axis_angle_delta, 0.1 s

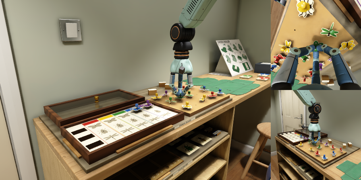R 426 -83 60, 0 0 -100, 99 13 0, 5, tips 0 -11 146, 9 5 146, -9 6 146. Base. Camera -35 561 291, 74 -62 -27, -65 -76 -3

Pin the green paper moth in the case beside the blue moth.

position: 0.0 0.1 1.8; gripper: 0.0; thumb: 0.0 1.4 -0.8; index: -1.8 -1.1 -1.2; middle: 1.8 -1.1 -1.2
